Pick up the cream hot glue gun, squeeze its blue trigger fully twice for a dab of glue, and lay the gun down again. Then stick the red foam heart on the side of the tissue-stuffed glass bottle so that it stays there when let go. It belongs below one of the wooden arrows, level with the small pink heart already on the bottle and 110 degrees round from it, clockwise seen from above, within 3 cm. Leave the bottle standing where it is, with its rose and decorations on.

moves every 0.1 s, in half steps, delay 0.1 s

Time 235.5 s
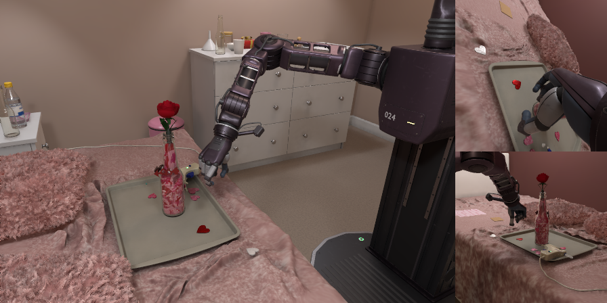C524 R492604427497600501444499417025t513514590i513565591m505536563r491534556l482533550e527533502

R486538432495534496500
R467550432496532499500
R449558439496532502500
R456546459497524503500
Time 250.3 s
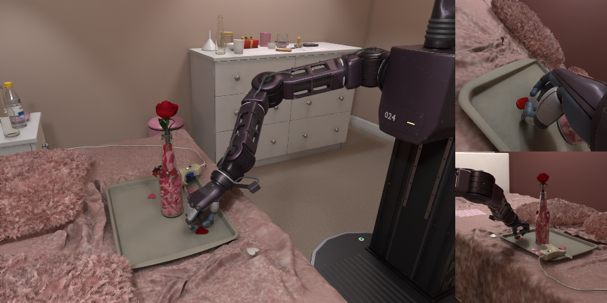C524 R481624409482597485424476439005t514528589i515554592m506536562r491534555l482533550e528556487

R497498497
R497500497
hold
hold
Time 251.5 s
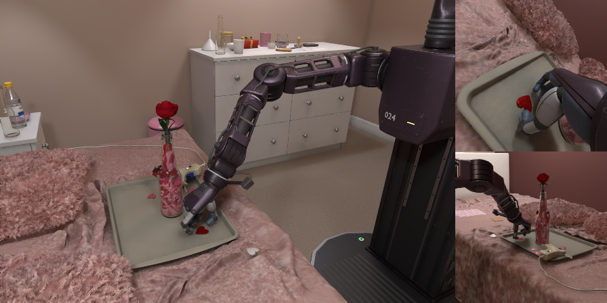C524 R482624410499600499422498437025t513513591i513565591m506536562r491534555l482533550e527548477

hold
hold
R501506498
R503514497500498500500
R504516498
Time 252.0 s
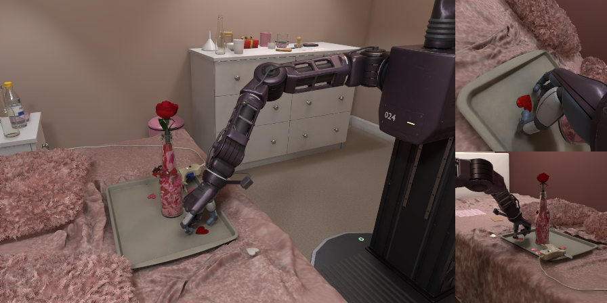C524 R482625410499600499422499437025t514513591i513565591m506536562r491534555l482533550e528549477

R503512500
hold
hold
Rt501505500i501494500
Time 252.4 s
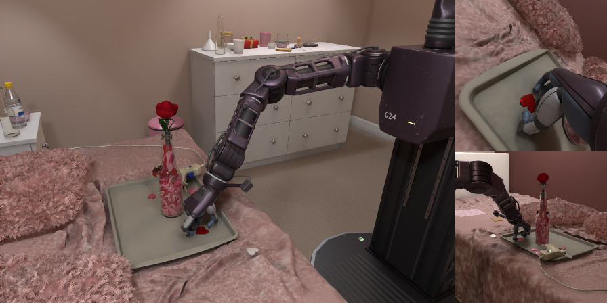C524 R482627409499600499423499437025t513513590i513565591m506536562r491534555l482533550e528550476

Rt501511500i501489500
Ri501489500
Rt501508501i501496501
Rt500499500i500499500
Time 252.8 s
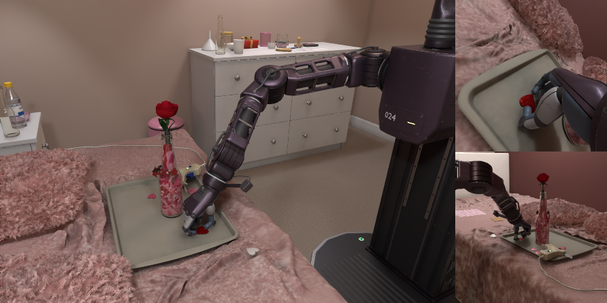C524 R482626409499600499423498437015t514520591i514559592m506536562r491534555l482533550e528550476

R502508501i501496498m500500499r500500499l501500499
Rt499498499m500500498r500500498l501500498
Rt500502499i501494499m500500497
Rr500500498
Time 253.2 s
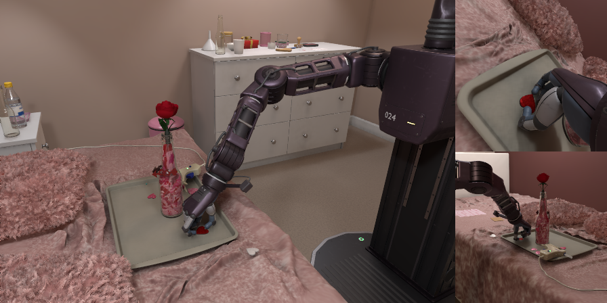C524 R482627409499600499423499437016t514519590i514558590m506536560r491534554l482533548e528550476

hold
hold
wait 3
R505504504492500514500
R506502505479500526500
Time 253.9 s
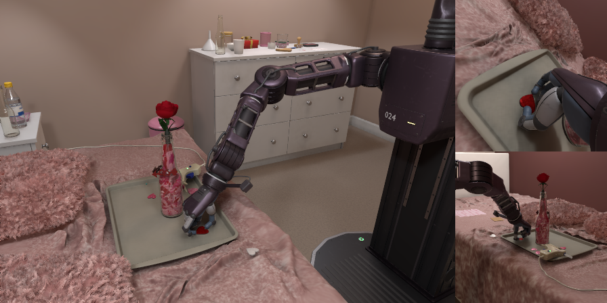C524 R482627409496600497423495437015t514520590i514558591m506536559r491534553l482533548e528550478

R506500502479498526500
Ri501493497m500500499r500500499l500501499
R503502500496500505500t499502500i501492496m500500498r500501498
hold
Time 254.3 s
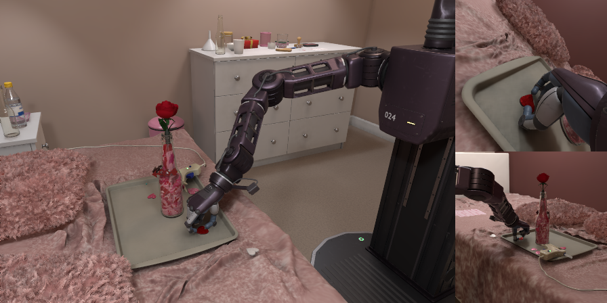C524 R482626409485598488425480437015t514520590i514558592m506536558r492534552l482534547e528555484

Rt500504499i502491496m500500498r500501498l500500498
hold
R502504501497500503500t500505498i502490496m500501498r500500498
R502502501495500506500
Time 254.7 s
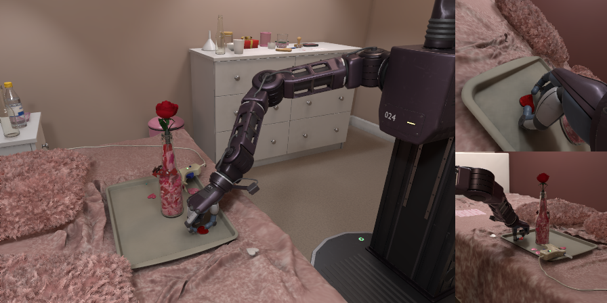C524 R482626409484598487424479438015t514520590i514558591m506537556r492535550l482534545e528555485

Rt500507498i502489496m500501498l500501499
hold
R503504500t499506498i501491497r500501499l500501499
hold
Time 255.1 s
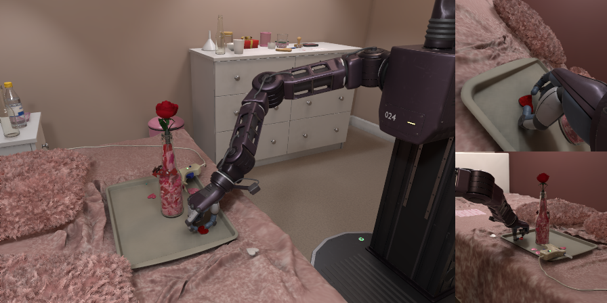C524 R482625409482597485425477438011t515522590i515552589m506538554r492535549l482535544e528556486

Rt500504499i500496500m500500501l501500500
Rt501504499i500498501r500499501l501499501
R501500498t501506499i500497501m500499501
Rt501507498i501495499
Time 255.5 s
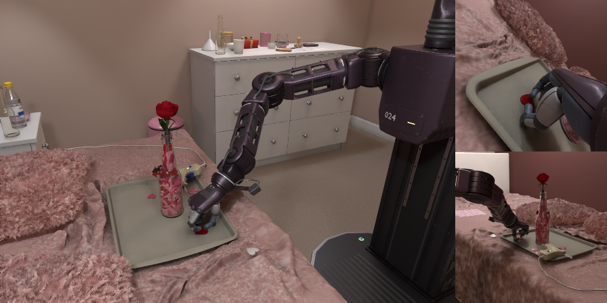C524 R482626410482597485425477438005t515525589i516548589m506537555r492535549l482534544e528557486

Rt501507498i501495499
Rt501507498i501495499r500501499
Rt501507498i501496499m500501499l500500499
Ri500496499
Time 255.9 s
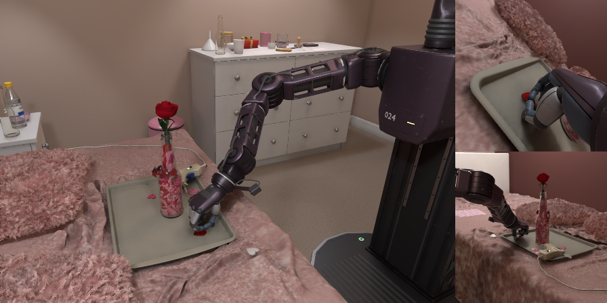C524 R482626409482597485425477438000t515531588i517542588m506537555r492536549l482534544e528557486

Rt500502500i499500501m499500500
Rt500502501m500499502r500499501l500500501
Ri500500501r500499502l500500502
Ri500500501m500500502
